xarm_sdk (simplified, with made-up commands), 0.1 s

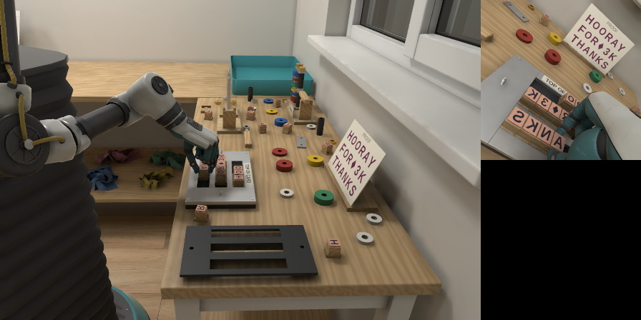R 265 -376 42, 1 -3 -100, 49 -87 3, 8, tips 14 31 124, 15 62 126, 7 45 62, -10 43 56, -22 42 51. Base. Camera -384 -810 473, 79 41 -46, 47 -88 2
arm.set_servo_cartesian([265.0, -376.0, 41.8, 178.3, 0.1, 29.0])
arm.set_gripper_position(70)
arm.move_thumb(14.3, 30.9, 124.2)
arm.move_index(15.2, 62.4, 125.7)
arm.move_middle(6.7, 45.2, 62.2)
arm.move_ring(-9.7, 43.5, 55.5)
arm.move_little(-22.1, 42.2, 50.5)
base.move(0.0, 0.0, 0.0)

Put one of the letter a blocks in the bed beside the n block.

arm.set_servo_cartesian([264.9, -377.0, 40.7, 180.1, 0.0, 29.1])
arm.set_gripper_position(0)
arm.move_thumb(16.8, 45.8, 119.5)
arm.move_index(17.7, 48.1, 120.4)
arm.move_ring(-9.9, 42.8, 55.7)
arm.move_little(-21.6, 41.7, 50.9)
base.move(-0.1, 0.0, 0.0)
